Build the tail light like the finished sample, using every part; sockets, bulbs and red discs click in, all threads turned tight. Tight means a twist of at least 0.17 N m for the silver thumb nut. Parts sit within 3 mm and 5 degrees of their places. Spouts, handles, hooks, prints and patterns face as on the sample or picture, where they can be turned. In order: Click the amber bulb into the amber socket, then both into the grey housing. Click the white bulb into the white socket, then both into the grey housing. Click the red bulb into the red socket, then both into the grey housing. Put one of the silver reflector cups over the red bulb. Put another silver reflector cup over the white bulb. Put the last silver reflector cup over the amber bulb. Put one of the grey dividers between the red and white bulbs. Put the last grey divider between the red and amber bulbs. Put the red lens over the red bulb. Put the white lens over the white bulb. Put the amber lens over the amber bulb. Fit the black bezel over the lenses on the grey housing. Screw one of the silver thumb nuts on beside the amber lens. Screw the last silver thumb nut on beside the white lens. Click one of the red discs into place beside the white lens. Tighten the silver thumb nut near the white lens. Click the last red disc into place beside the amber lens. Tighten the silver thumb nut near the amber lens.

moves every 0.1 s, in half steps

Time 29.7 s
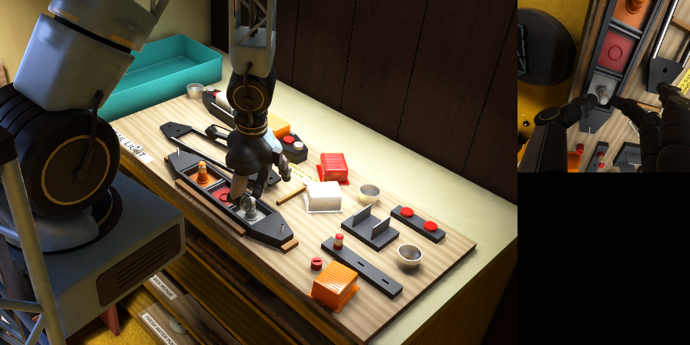C537 R502689479503599510550490586021t500477673i530600674m500521677r470600674e492507452

R505456497500502500500t500496502i500521487m500505501r500521487
R531456483500514500500t500495502i500518487m500504501r500518487
R562466463498526499500t500496501i500510492r500510492
R597484447496540501500i500505496r500505496
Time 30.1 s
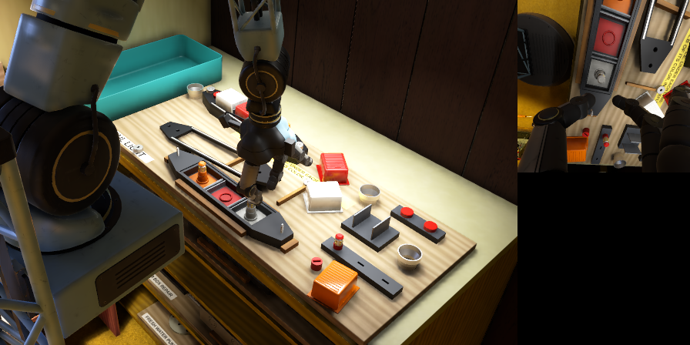C537 R508681476504599509558490581029t500473675i530618663m500525678r470618663e479501452

R614498440496550501500i500503497m500501500r500503497
R619510435496556501500i500508493r500508493
R618516433496554499500i500505496r500505496
R605516441496544499500
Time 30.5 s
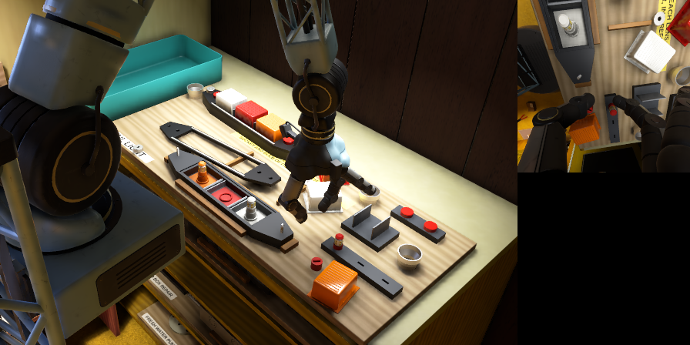C537 R535682461506600504586493551031t500472676i530623659m500526678r470623659e486505456

R586516454498534499500i500502498r500502498e538534520
R558512468498522499500e526526517
R536508480499512497500e518516508
R516502490i500501499r500501499e510506501
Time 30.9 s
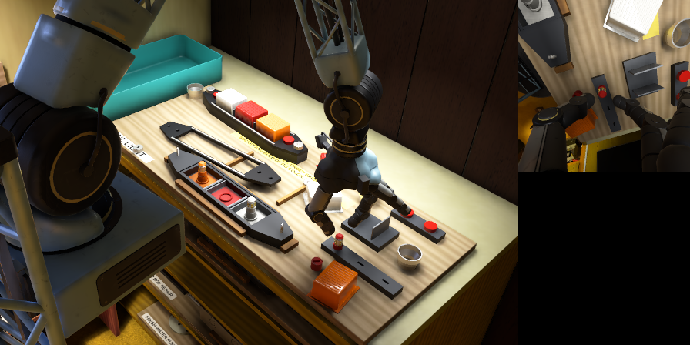C537 R546684455506600503592494538031t500472676i530624657m500526678r470624657e492511459

R504502495e504502501
hold
R499500502500500500500
hold
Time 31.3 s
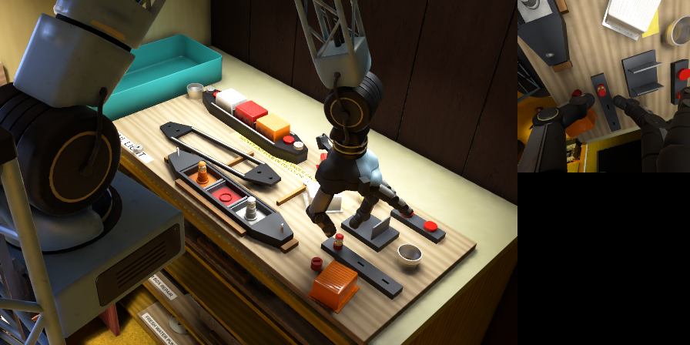C537 R547685455506600503592493538031t500472676i530625657m500526678r470625657e492511459

R500500500
R498502499
R496508499
R496514499
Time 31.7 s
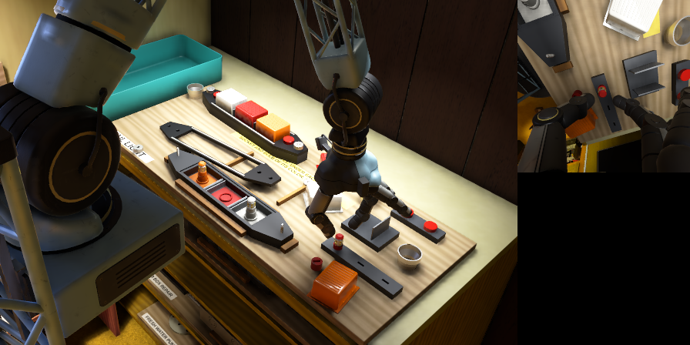C537 R546686455506600503592493538031t500472676i530625657m500526678r470625657e493511459

R498522499
R500526500t500501500m500499500
R500526500t500504500m500495500
R500522500
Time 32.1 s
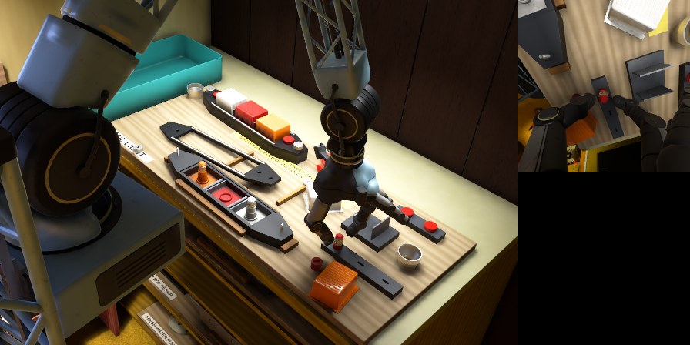C537 R546691455506600503592493538027t500474676i530625657m500524678r470625657e498514458

R500514500t500504500m500495500
R500508500500500500500t500504500m500495500
R500504500t500504500m500495500
Rt500504500m500495500
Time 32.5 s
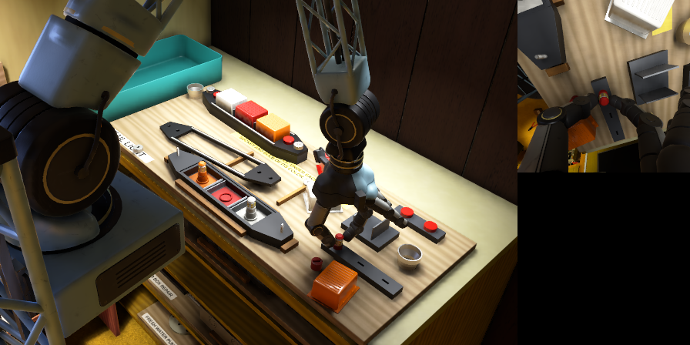C537 R546693455506600503592493538016t500478676i530625657m500518678r470625657e500516458

Rt500504500m500495500
Rt500504500m500495500
Rt500504499i500499501m500492497r500499501
Rt500515493i500494505m500475487r500494505
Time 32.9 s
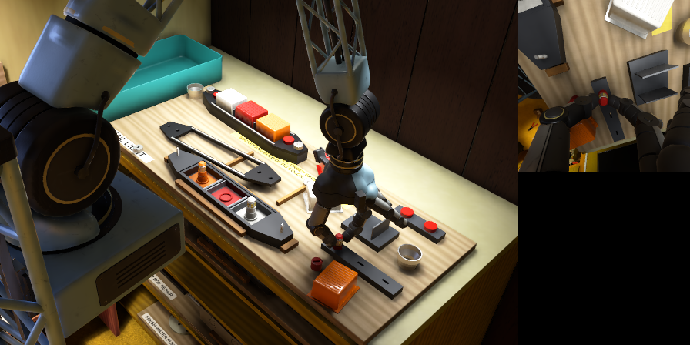C537 R546693455506600503592493538012t500480676i530624657m500515678r470624657e500515458

R500498500t500525487i500493506m500461476r500493506
R500486500t500528485i500492506m500458474r500492506
R498474499500498500500t500528486i500492506m500458474r500492506
R492468493500482500500i500492506r500492506
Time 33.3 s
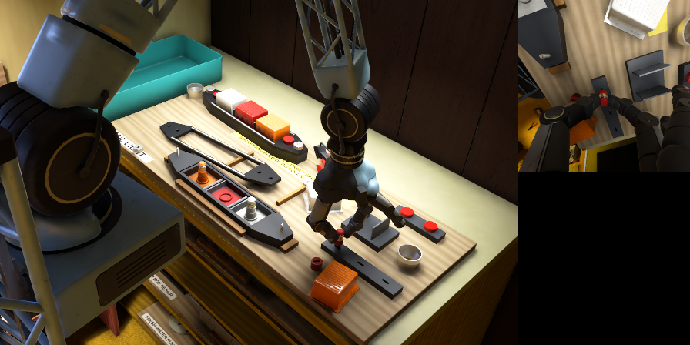C537 R546689455506600503592493539009t500483674i530614665m500514677r470614665e498514458

R484472484500462500500i500492505r500492505
R479478474500444500500i500492505r500492505
R473482473499434502500i500492505r500492505
R471484472499430502500i500492505r500492505
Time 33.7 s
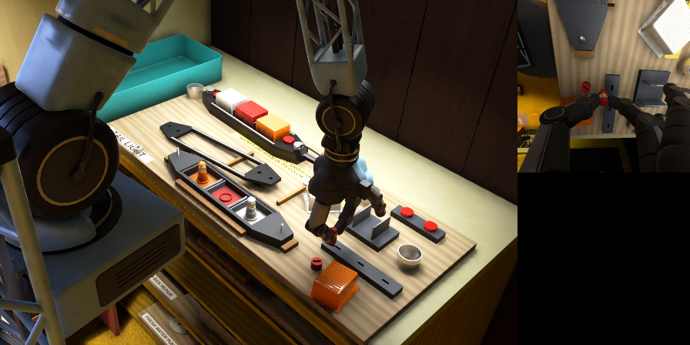C537 R541684450505600505568493573009t500483674i530605671m500514677r470605671e498507447

R471486472501432503500i500492505r500492505
R475488473502442501500
R479490479502454501500
R481494486499470502500
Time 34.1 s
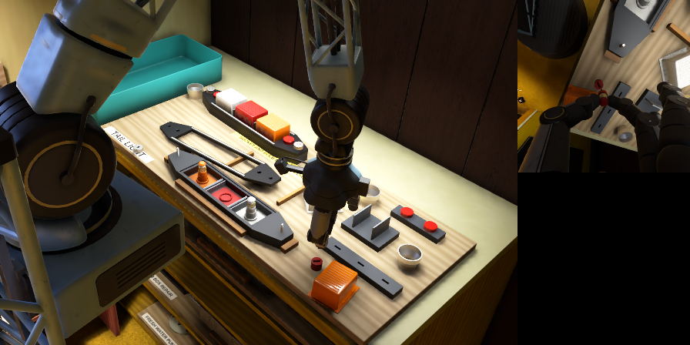C537 R536682445502600507535492593009t500483674i530598675m500514677r470598675e501503434

R488496490499482502500
hold
hold
hold
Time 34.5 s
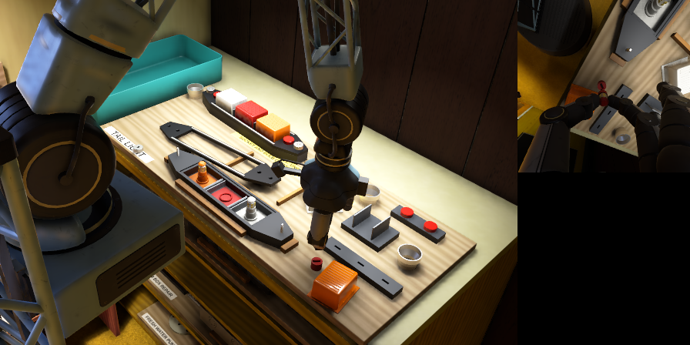C537 R535682444501600507530493595009t500483674i530598675m500514677r470598675e501502432

hold
R499508497503498499500
R499516497505496497500
R501526498
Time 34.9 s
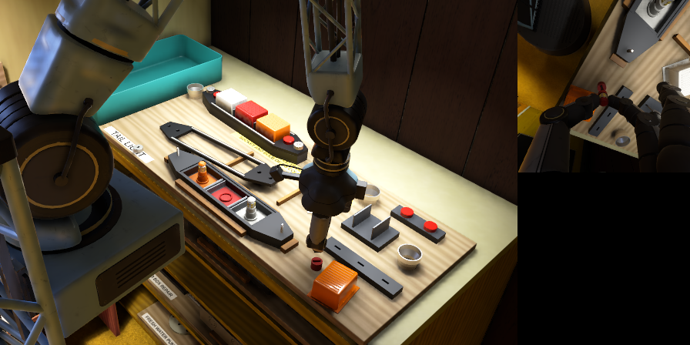C537 R535684444502600509528491595009t500483674i530598675m500514677r470598675e504503429

R502532501
R499530502
R500524500
R501520498
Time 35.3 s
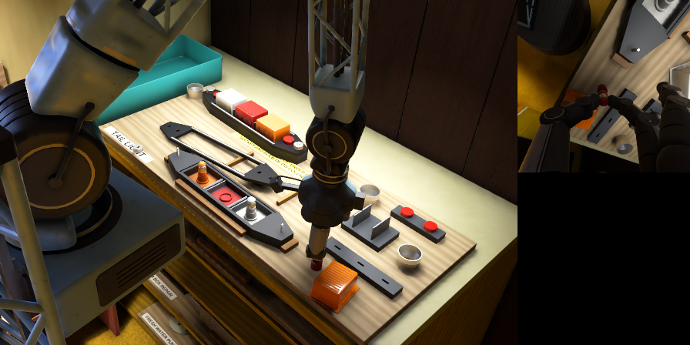C537 R535690444502600509528491595009t500483674i530598675m500514677r470598675e512507426

R500520500
R500522500
R498524499
R500524500
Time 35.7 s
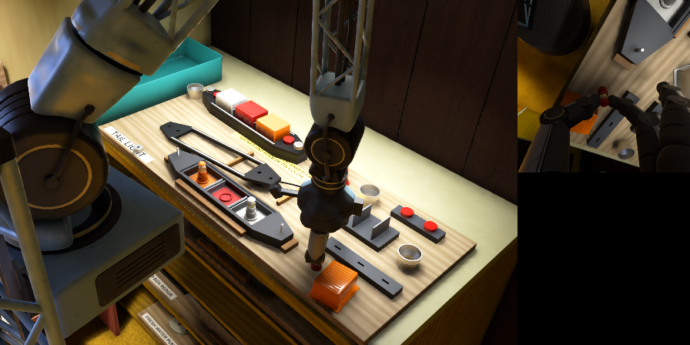C537 R535692444502600510528490595008t500483674i530598675m500515677r470598675e516510424

R500520500
R500522500
hold
hold
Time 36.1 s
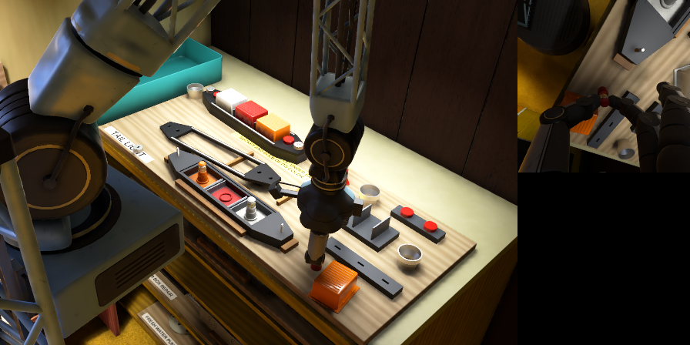C537 R535693444502599510528490595008t500484673i530598675m500516676r470598675e517510423

R500510500
R499498502
R499494502
R497486501500502500500
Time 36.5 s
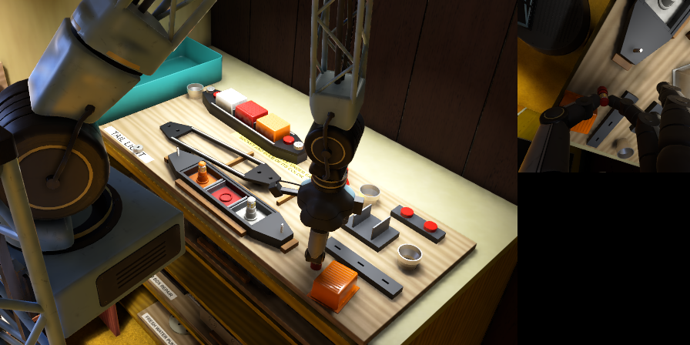C537 R535692444502600510528490595008t500483674i530598675m500515677r470598675e515509424

R488470511500508500500e455474530
R475456526500514500500e430464547
R463450545500520500500e417460551
R454452552500526500500e415462544
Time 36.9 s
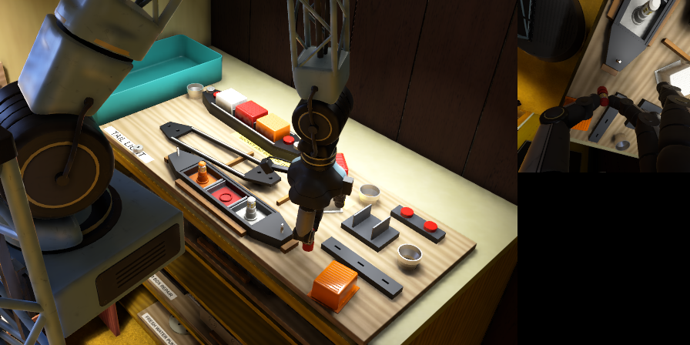C537 R529683450503599510539490591008t500483674i530598675m500515677r470598676e503503431

R449458555500530500500e417466543
R446468556500530500500e426474541
R449478555499528502500e433482539
R451482554499528502500e435488538
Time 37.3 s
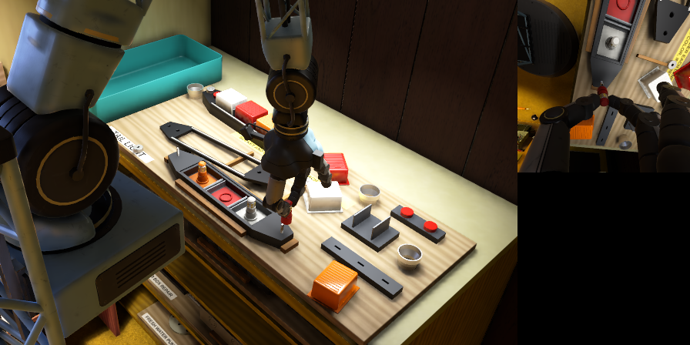C537 R519677462505600509558490581008t500483674i530598675m500515677r470598676e487497439

R449486555500530500500e437490539
R446492558500532500500e442496542
R446500558500532500500e444502545
R444504562500532500500e445506547
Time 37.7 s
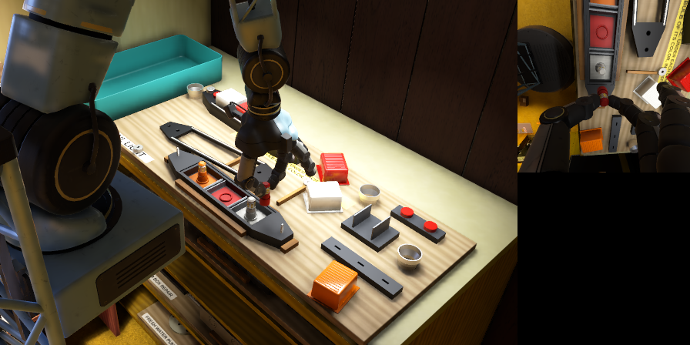C537 R509675472506600507573490568008t500483674i530598675m500515677r470598676e475496448

R438512568500534500500e444514556
R432520575500536500500e442520563
R433528573500534500500
R439528567502530501500
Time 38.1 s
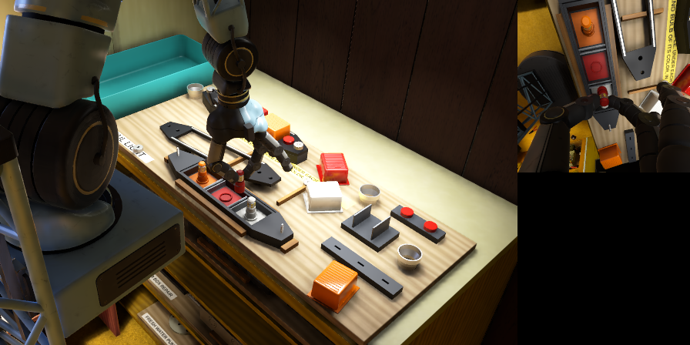C537 R494680488508600505588491546008t500483674i530598675m500515677r470598676e462500461

R453524550502522501500
R469516532502514501500
R484506518
hold
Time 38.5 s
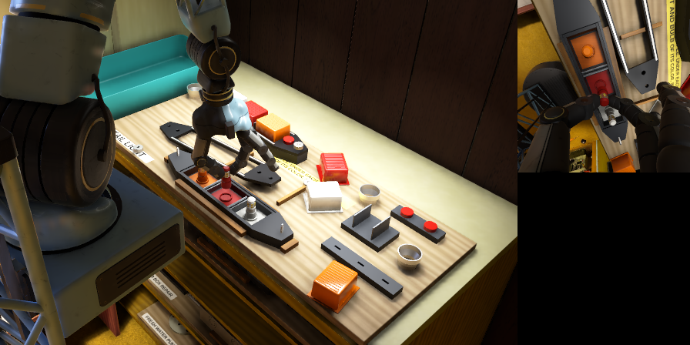C537 R488683494509600505592490538008t500483674i530598675m500515677r470598676e455504468

R500500500500500500500
hold
hold
hold
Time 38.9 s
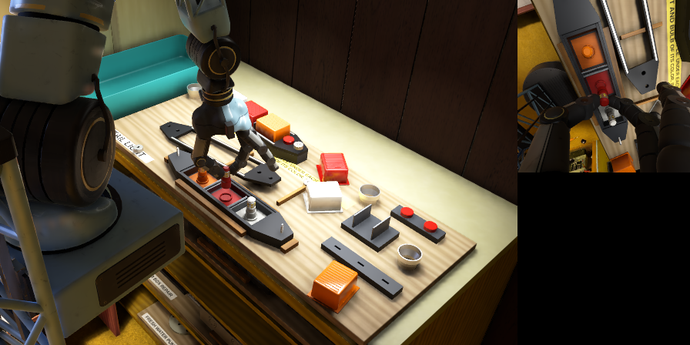C537 R488683494509600505592490538008t500483674i530598675m500515677r470598676e454504468

R501508498
R498516499498498499500
R498526499
R497528501
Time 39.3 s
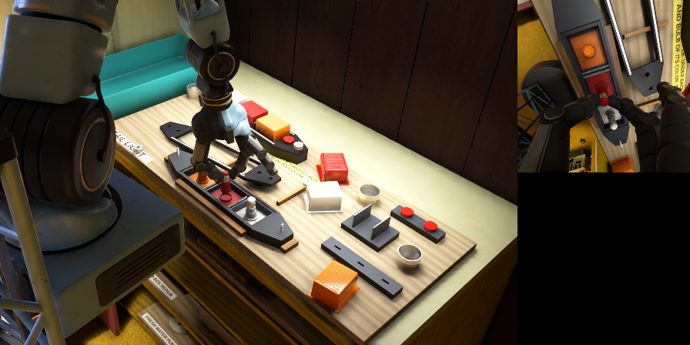C537 R488686494509600504592490539008t500483674i530598675m500515677r470598676e456506471

R500526500
R502522501
R500518500
R500516500
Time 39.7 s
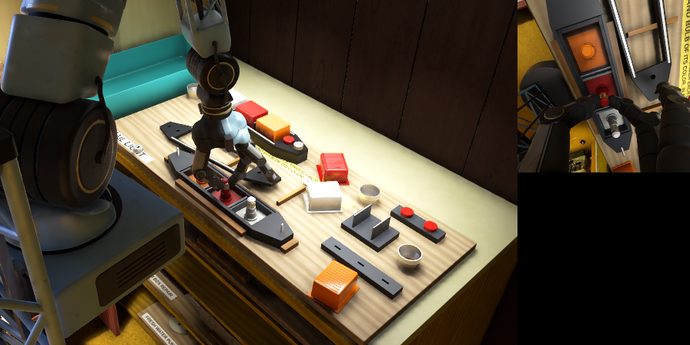C537 R488691494509600504592490539008t500483674i530598675m500515677r470598676e461509474

R500516500
R500520500
R500522500
R500524500
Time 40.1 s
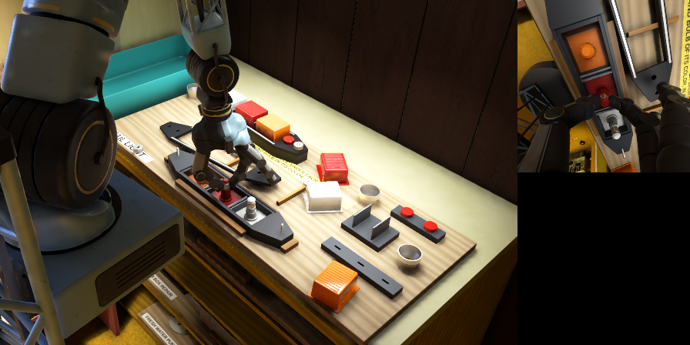C537 R487692494509600504592490538008t500484673i530598675m500516676r470598676e462510474

hold
hold
R502512501t500513495m500476490
R502506501t500499500m500499500
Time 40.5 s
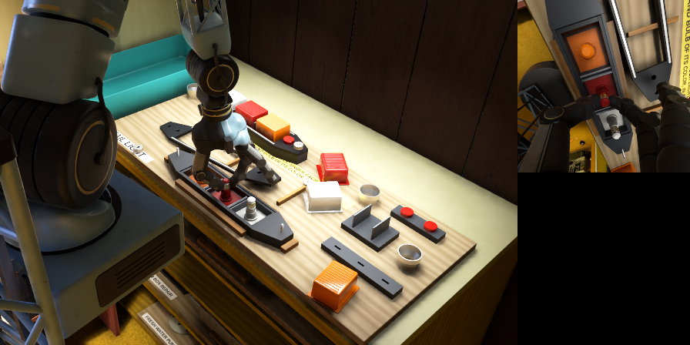C537 R488692494509600504592490539009t500484673i530598675m500516677r470598676e462510474

R500506500m500499500
R500506500m500499500
Rt500499500m500499500
Rm500500499
R500498500t500496500m500503499
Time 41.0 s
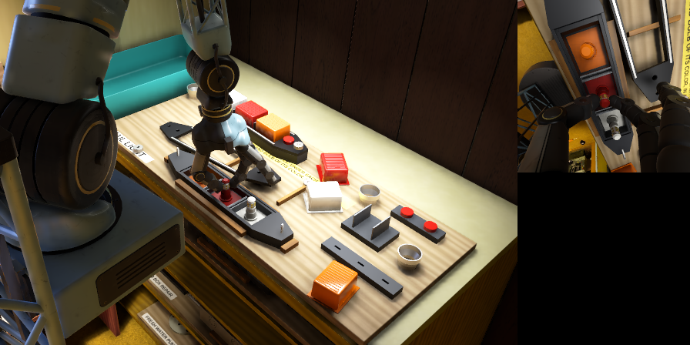C537 R488692494509600504592490539013t500482673i530598675m500518677r470598676e462510474

R500496500t500496500m500503500
R500486500m500503500
R500476500t500497501i500511494m500503501r500511494
R500462500t500497502i500518488m500503501r500518488
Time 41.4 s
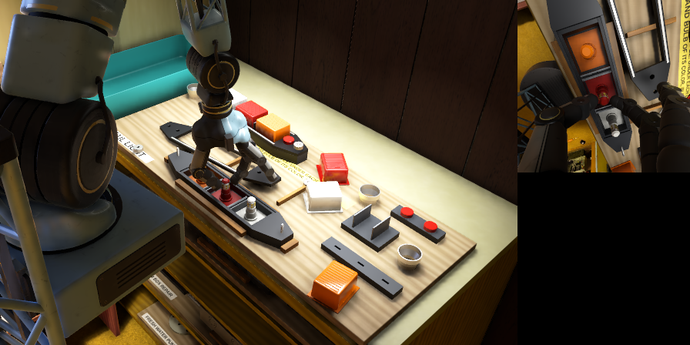C537 R487689494509600504592490539020t500478674i530600674m500521677r470600674e460508473

R506456500t500495502i500518488m500504501r500518488
R532458500500498500500t500492501i500515488m500507500r500515488
R563468499498496499500t500490501i500510492m500510501r500510492
R598482502497492501500t500488500i500507494m500511500r500507494
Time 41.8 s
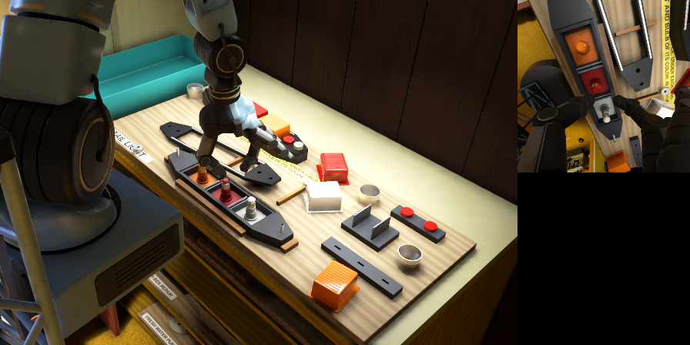C537 R491682494509600504591490539031t500472675i530619662m500527678r470619662e456503468

R616494504499490502500t500488500m500512500
R625502502499488502500t500489500m500510500
R625502502499488502500
R623504504499488502500
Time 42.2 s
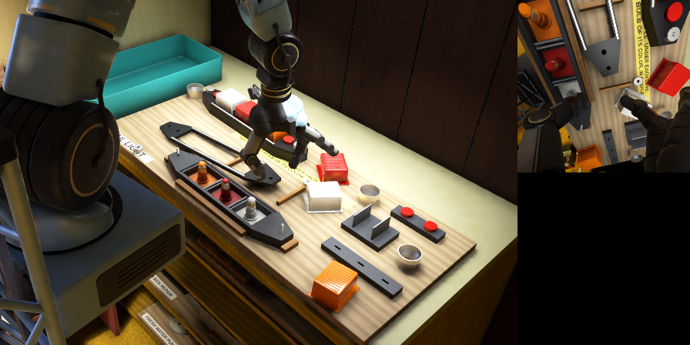C537 R519681495507600504588493547059t500458676i530624657m500540678r470624657e471507467

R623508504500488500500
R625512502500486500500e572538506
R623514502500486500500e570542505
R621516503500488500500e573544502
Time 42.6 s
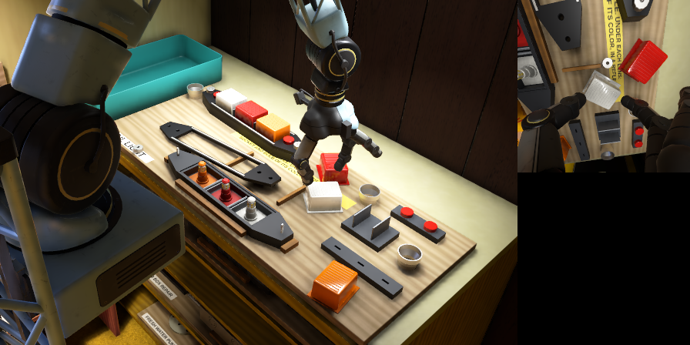C537 R544683496505600504583494556061t500457676i530624657m500541678r470624657e487515468

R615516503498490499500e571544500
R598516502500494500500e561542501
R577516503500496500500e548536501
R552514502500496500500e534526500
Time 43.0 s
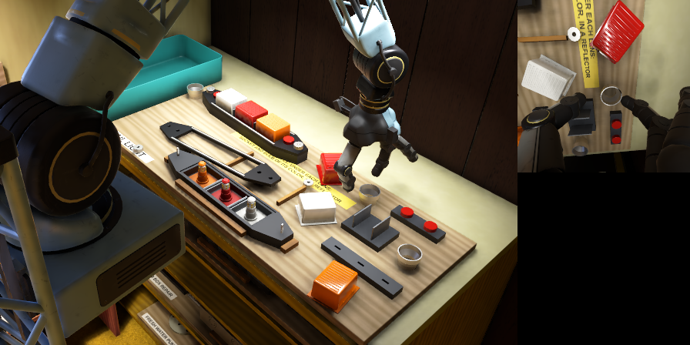C537 R565686497504600503580495560061t500457676i530624657m500541678r470624657e500524468

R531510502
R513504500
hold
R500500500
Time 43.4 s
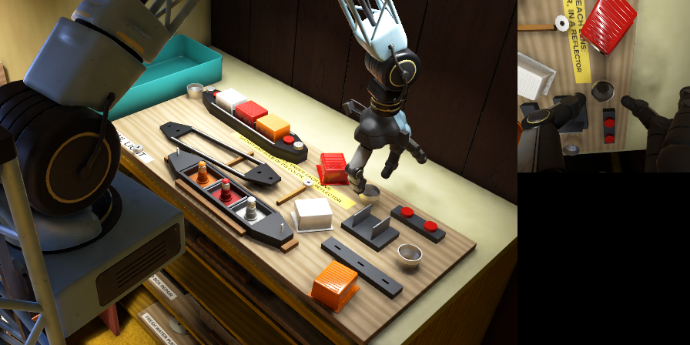C537 R569688497503600503579496561061t500457676i530624657m500541678r470624657e502526468

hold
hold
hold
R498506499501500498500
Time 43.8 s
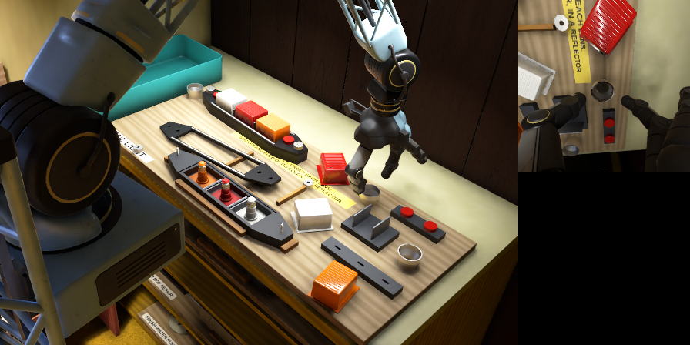C537 R569688497504600503579495561061t500457676i530624657m500541678r470624657e503526468

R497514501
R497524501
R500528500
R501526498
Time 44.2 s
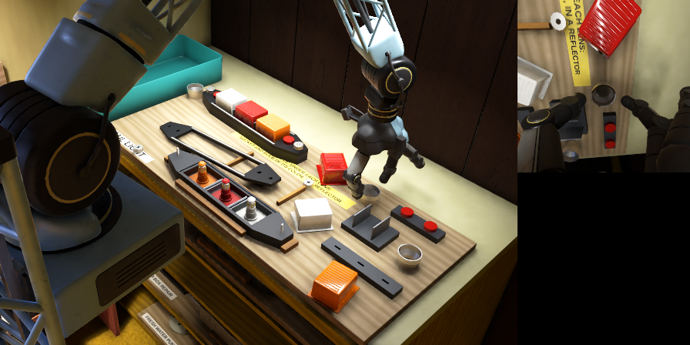C537 R569692497504600503579495561061t500457676i530624657m500541678r470624657e504528469

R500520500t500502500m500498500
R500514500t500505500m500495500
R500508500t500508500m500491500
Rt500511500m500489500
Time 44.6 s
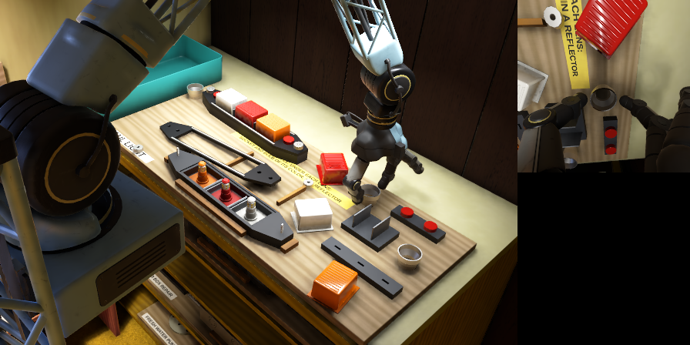C537 R569695497504600503579495561054t500460676i530624657m500537678r470624657e506530470

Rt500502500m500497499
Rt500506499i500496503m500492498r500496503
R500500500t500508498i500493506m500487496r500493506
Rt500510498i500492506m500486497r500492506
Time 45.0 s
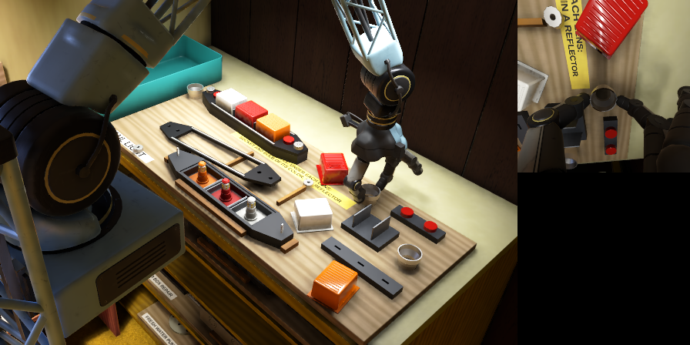C537 R569695497504600503579495561043t500465676i530621660m500531677r470621660e506530470

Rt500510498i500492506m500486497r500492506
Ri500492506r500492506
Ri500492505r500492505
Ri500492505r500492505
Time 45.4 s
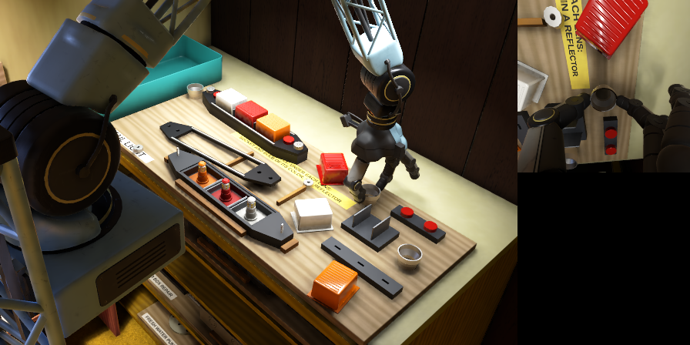C537 R569695497504600503579495561042t500466676i530611667m500531678r470611667e506530470

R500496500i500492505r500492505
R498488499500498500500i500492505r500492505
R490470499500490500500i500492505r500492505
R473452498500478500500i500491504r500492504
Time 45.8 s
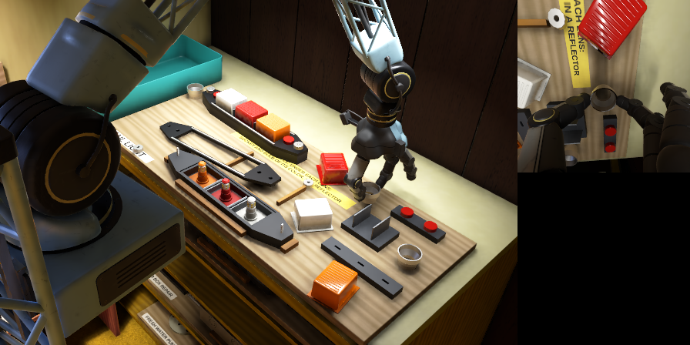C537 R569694497504600503578495562042t500466676i530603672m500531678r470602672e505528468

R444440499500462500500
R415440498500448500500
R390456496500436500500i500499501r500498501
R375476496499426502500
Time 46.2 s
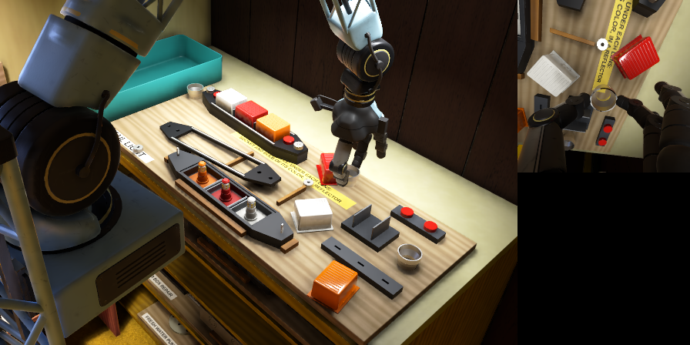C537 R552681497504600505550494586042t500466676i530595676m500531678r470596676e497515460

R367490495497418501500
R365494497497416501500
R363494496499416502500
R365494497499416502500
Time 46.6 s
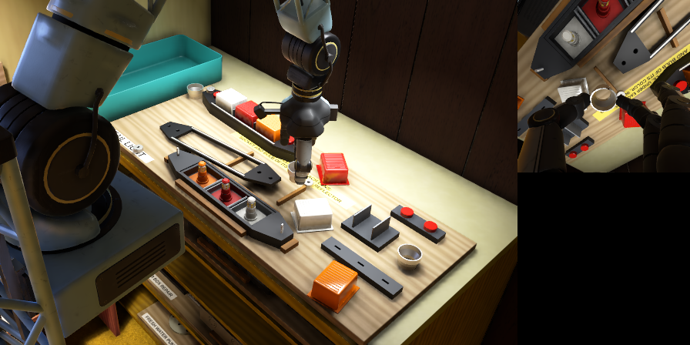C537 R524679496500600506493494600042t500466676i530595676m500531678r470595676e490506454

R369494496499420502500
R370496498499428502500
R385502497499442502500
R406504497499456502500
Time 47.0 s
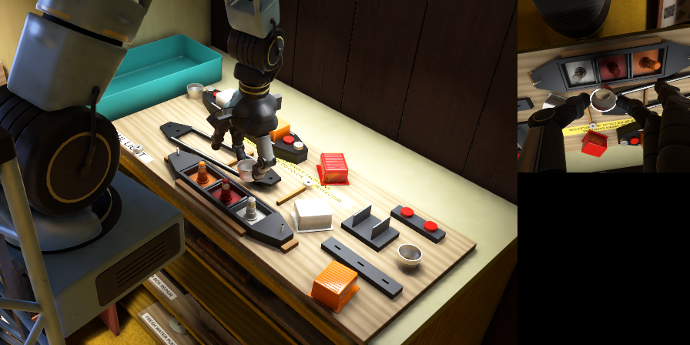C537 R498679495498600505444495583042t500466676i530595676m500531678r470595676e482502453

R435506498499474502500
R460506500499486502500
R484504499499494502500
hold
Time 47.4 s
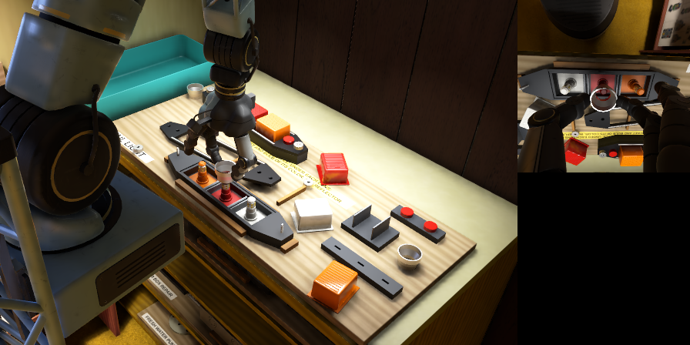C537 R488680494497600504433495574042t500466676i530595676m500531678r470595676e479501454

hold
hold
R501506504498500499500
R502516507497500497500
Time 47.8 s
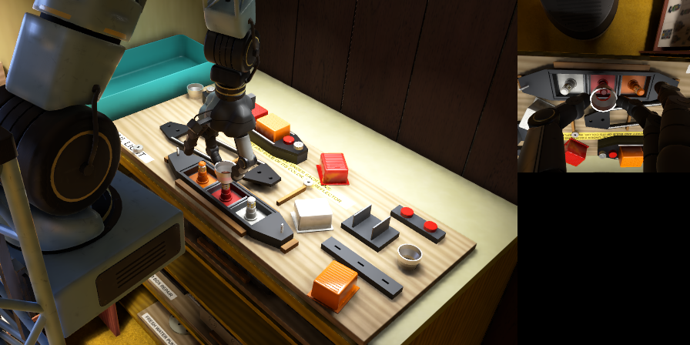C537 R488680494496600504433495574042t500466676i530595676m500531678r470595676e479502455

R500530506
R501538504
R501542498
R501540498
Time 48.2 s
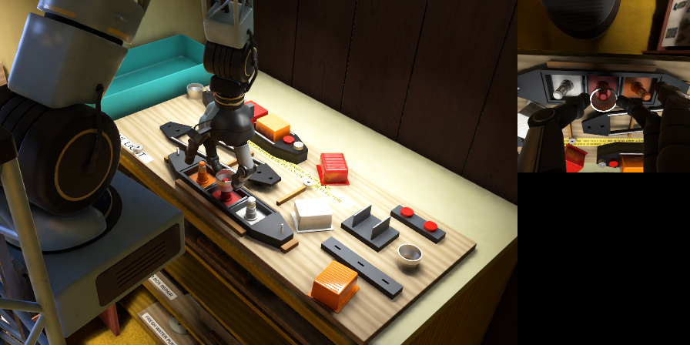C537 R488687495497600503433496574042t500466676i530595676m500531678r470595676e480507462

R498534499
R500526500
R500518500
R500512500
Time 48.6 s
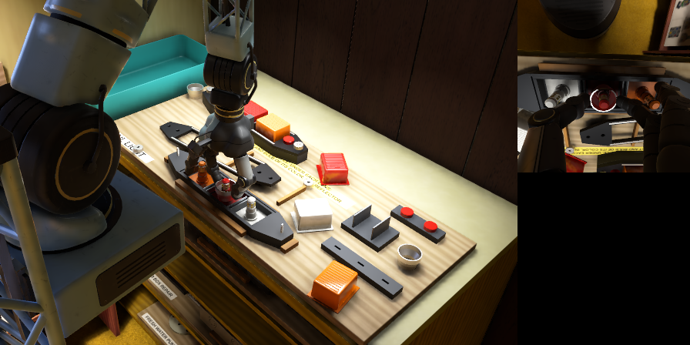C537 R488693495497600503433496574042t500466676i530595677m500531678r470595676e482512467

hold
hold
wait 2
R500500500t500507498m500489497
R500502500t500502499m500496499
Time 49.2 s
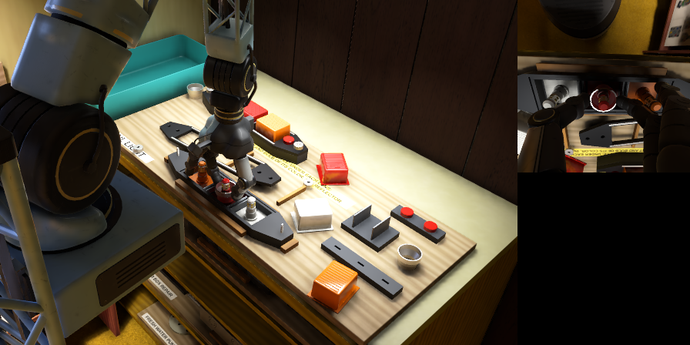C537 R488694495498600503433496574042t500466676i530595677m500531678r470595676e482512467

Rt500499500m500501500
hold
Rt500499500m500501500
Rm500501500
R500498500t500497500m500503500
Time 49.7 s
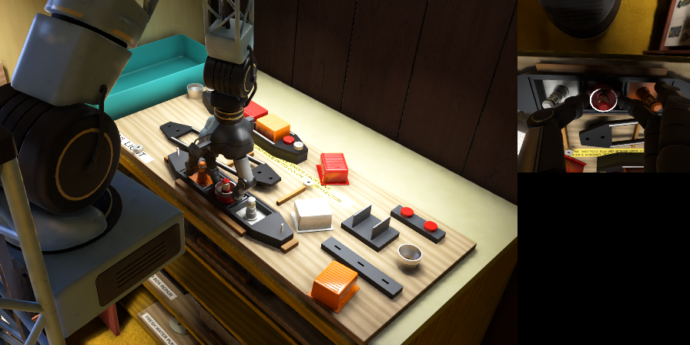C537 R488694495498600503433496574046t500464676i530595677m500533678r470595676e483512468

R500494500t500494500i500510495m500506500r500510495
R500478500t500495500i500517491r500517491
R503460497500502500500t500499500i500519489m500501500r500517490
R520442490500510500500t500497500i500515489m500503500r500516489e484456451
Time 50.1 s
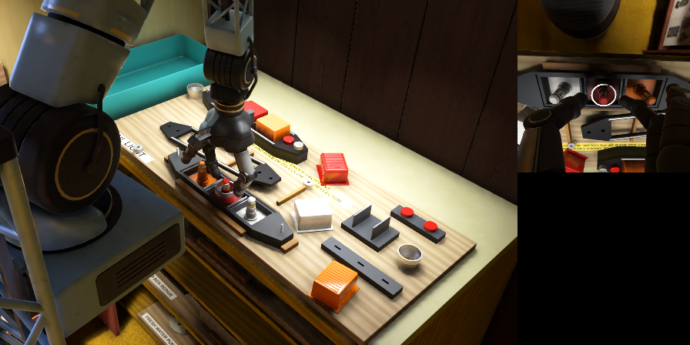C537 R489689495498600503434496575055t500460676i530612667m500538678r470611667e481509464

R543436478500522500500t500497500i500511491m500503500r500513490
R578456460500534500500i500510492r500510492
R608482444499544502500r500506495
R625500437499550502500i500504497
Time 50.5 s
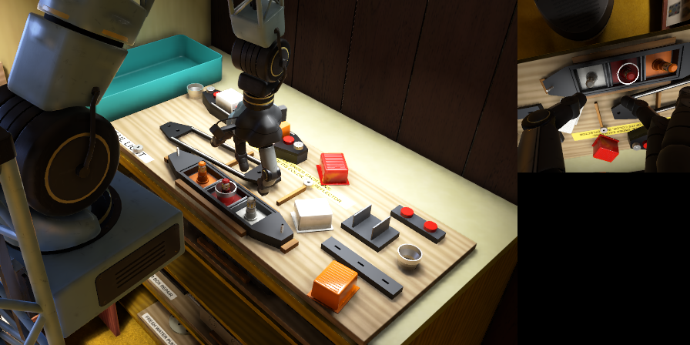C537 R506681486498600503455496589060t500457676i530624658m500541678r470623658e485503452

R625502437500554500500r500502498
R621502436501556498500
R621504436501558498500
R623506437500558500500
